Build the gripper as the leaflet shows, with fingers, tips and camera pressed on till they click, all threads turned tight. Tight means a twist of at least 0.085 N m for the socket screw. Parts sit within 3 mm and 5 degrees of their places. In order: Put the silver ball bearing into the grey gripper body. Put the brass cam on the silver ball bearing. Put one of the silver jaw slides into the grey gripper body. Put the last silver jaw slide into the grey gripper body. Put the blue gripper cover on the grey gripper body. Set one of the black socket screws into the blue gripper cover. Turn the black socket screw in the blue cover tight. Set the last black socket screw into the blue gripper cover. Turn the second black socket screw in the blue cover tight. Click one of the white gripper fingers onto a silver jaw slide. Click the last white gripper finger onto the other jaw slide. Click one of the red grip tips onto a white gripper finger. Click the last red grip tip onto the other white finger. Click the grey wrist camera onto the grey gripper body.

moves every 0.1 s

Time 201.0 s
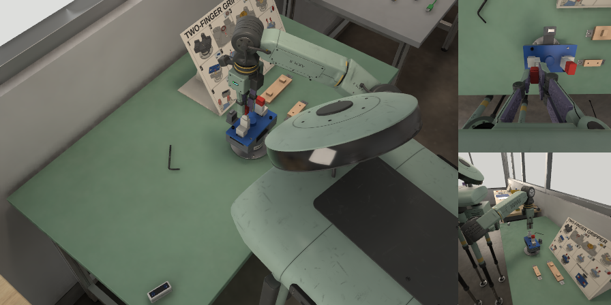C553 R509742472499600500563501577014e590714448

R502509502
hold
hold
hold
R500501500
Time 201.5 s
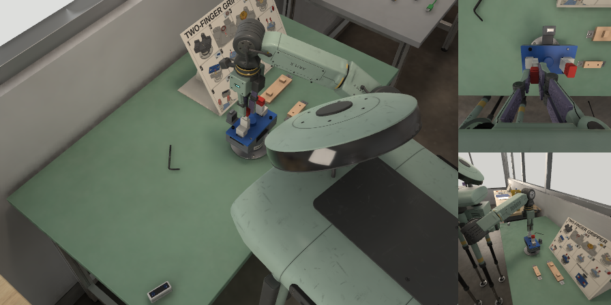C553 R510745473500600500562501578014e591716448

R500502501501500499500
R500504501
R500505500
R500505500
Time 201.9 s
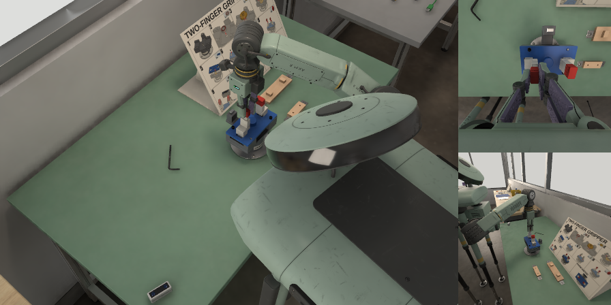C553 R510746473501600500562499578014e591716448

R500505500
R500505500
R500506500
R500507500
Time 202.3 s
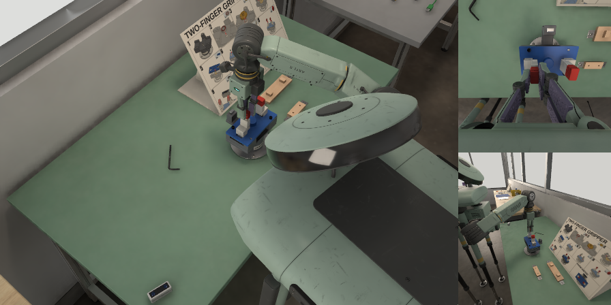C553 R510748473500600501562499578014e592717448

R500508500
R500507500
R500509500
R500510500
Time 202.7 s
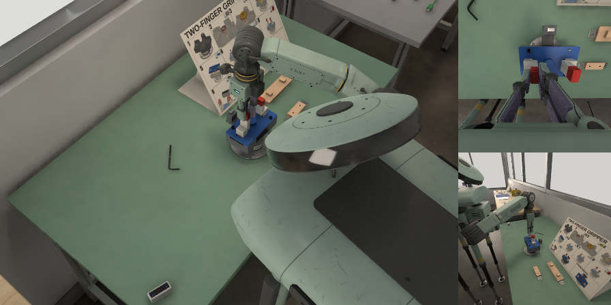C553 R510749473500600501562499578014e592718448

R500510500
R500509500
hold
R500507500
R500505500
R500503500
